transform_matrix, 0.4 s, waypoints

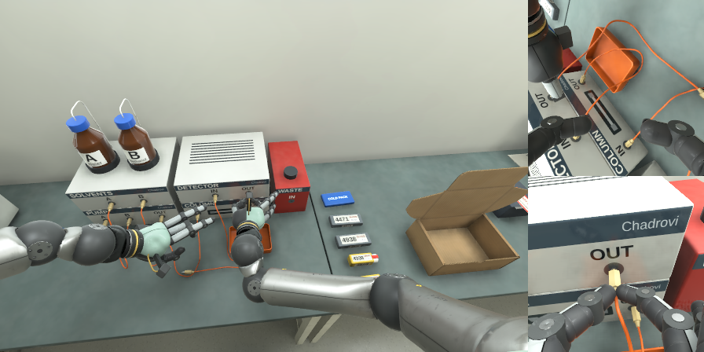R 604 -4 145, 91 -5 -41, -6 -100 0, 0, tips 0 -9 144, 23 87 141, 0 7 146, -23 80 145. L 457 162 184, 34 -59 -73, -36 64 -68, 40, tips 0 30 129, 23 -103 129, 0 -28 131, -23 -102 129. Base. Camera 127 -5 799, 66 -6 -75, -10 -100 0
right matrix: 0.407 -0.056 0.912 0.604 -0.025 -0.998 -0.050 -0.004 0.913 -0.002 -0.408 0.145; gripper: 0.000; thumb: 0.000 -0.009 0.144; index: 0.023 0.087 0.141; middle: 0.000 0.007 0.146; ring: -0.023 0.080 0.145
left matrix: -0.869 -0.363 0.335 0.457 -0.494 0.635 -0.593 0.162 0.002 -0.682 -0.732 0.184; gripper: 0.040; thumb: 0.000 0.030 0.129; index: 0.023 -0.103 0.129; middle: 0.000 -0.028 0.131; ring: -0.023 -0.102 0.129
base: 0.000 0.000 0.000

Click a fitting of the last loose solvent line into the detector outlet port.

right matrix: 0.399 -0.059 0.915 0.628 -0.027 -0.998 -0.053 -0.005 0.916 -0.003 -0.400 0.149; thumb: 0.000 0.008 0.136; middle: 0.000 -0.020 0.131; ring: -0.023 0.079 0.145
left matrix: -0.869 -0.365 0.334 0.458 -0.494 0.636 -0.593 0.162 0.004 -0.680 -0.733 0.183; index: 0.023 -0.102 0.129
